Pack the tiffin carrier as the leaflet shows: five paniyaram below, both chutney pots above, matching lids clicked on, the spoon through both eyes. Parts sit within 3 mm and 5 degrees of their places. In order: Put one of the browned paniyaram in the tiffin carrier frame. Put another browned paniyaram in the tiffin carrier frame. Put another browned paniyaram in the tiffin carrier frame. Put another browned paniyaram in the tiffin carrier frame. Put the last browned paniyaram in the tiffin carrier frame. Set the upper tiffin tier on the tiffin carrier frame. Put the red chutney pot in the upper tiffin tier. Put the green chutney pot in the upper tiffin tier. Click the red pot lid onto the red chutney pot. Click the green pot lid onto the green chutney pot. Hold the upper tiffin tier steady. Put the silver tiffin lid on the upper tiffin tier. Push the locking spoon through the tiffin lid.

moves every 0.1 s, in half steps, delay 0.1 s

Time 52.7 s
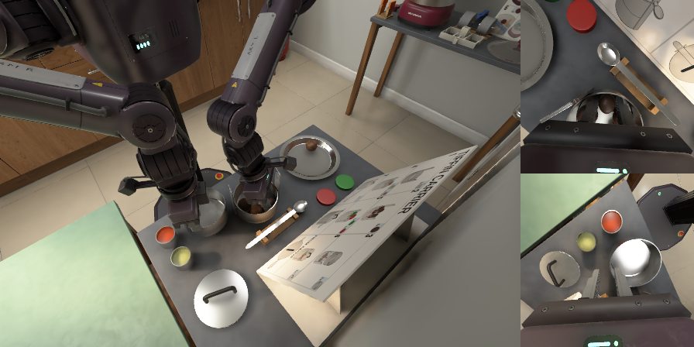C552 R464632315500600500478500598026e403524300 L507653340526596496481501402039e516541396

hold
L500496503
L498486504
L498472504
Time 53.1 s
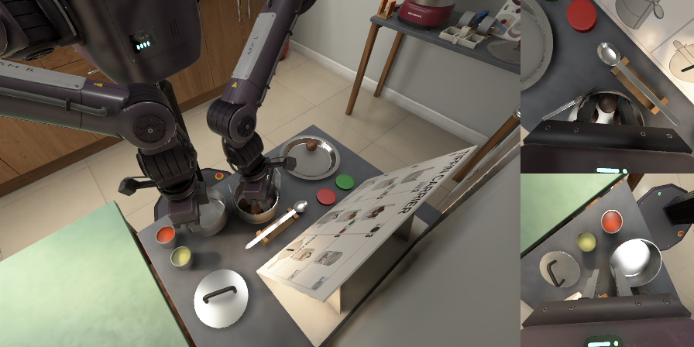C552 R465632315500600500478500598026e403524300 L507652340526596496481501402039e516541396

L498448504
L497426502
L498408501
L501400504501502502500
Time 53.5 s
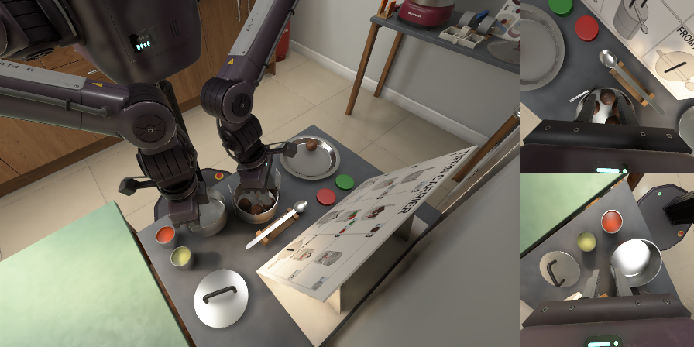C552 R465632315500600500478500598026e403523300 L506637340526596495481500402039e517532400

L501402509502512506500
L507414517501522509500
L524444540501528512500
L537476562502532513500e549478581
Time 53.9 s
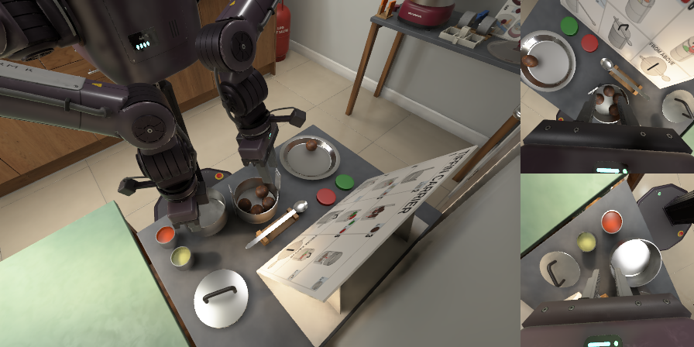C552 R464632315500600500478500598026e403524300 L508619344519598493467500406039e524521411

L544504572503534515500e547492582
L543520573505534514500
L543526573505534514500
L543526573507534513500
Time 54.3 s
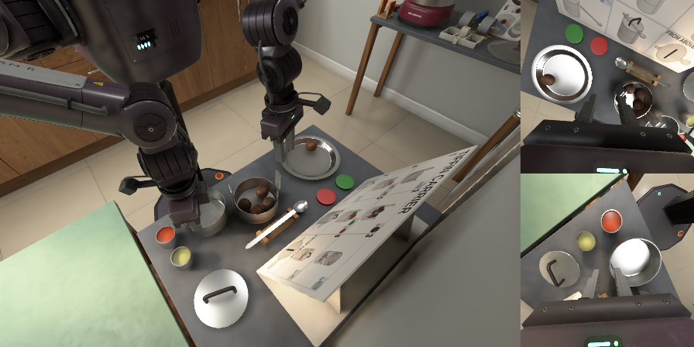C552 R465632316500600500478500598026e403524300 L518622360507599492443498418039e533521430

L544526574508532511500
L544526574508532511500
L544526574508534511500e521530556
L542526576510534510500e521542554
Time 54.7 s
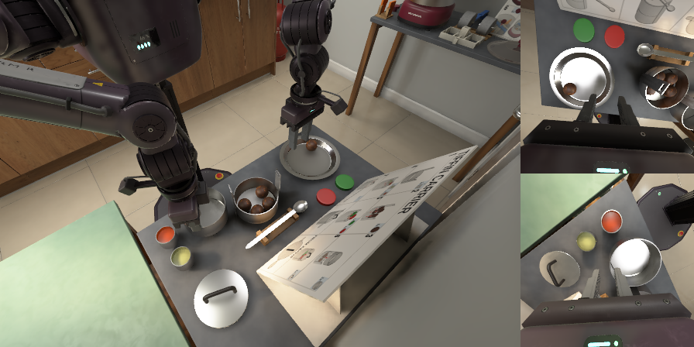C552 R465632316500600500478500598026e403524300 L528628376496600498424496435039e538525444

L543526577510532510500e513532542
L544528574511532509500e507520527
L540540565511534509500e508528514
L530550552510532507500e508534497
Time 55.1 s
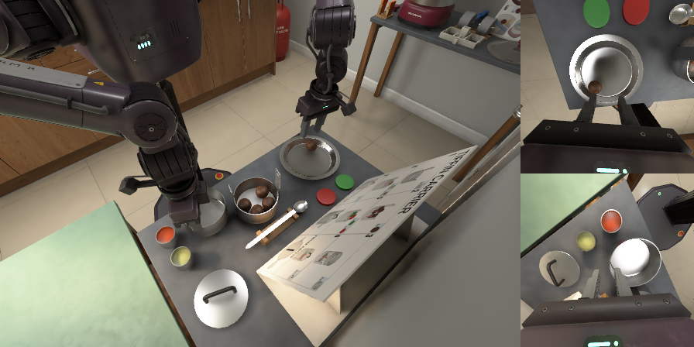C552 R465632316500600500478500598026e403524300 L538635392489599508411494456039e541531453

L516542533508524504500
L504528512506514501500
L500514503
hold
